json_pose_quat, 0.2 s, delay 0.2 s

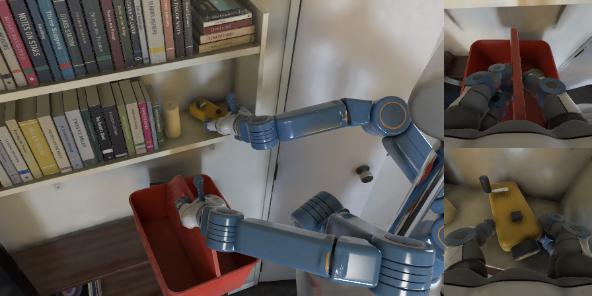R 323 442 475, 75 50 -42, 55 -83 0, 58, tips 0 -41 116, 15 37 117, -16 42 117. L 24 495 441, 71 38 -59, 47 -88 -1, 2, tips 0 12 115, 15 -14 116, -15 -9 120. Camera -539 396 1182, 72 4 -69, 6 -100 0
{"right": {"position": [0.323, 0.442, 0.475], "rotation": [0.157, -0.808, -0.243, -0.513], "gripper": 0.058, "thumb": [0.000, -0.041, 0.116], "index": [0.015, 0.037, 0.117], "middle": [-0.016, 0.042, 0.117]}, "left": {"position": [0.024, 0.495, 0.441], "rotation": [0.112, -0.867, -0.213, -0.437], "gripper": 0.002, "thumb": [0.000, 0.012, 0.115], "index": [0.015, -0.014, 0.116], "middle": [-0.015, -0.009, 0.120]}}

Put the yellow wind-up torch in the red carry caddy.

{"right": {"position": [0.313, 0.441, 0.486], "rotation": [0.157, -0.808, -0.242, -0.513], "gripper": 0.044, "thumb": [0.000, -0.015, 0.106], "index": [0.016, 0.017, 0.111], "middle": [-0.015, 0.021, 0.112]}, "left": {"position": [0.023, 0.494, 0.443], "rotation": [0.112, -0.866, -0.213, -0.439], "gripper": 0.000, "thumb": [-0.001, -0.010, 0.094], "index": [0.013, 0.002, 0.106], "middle": [-0.012, 0.006, 0.111]}}
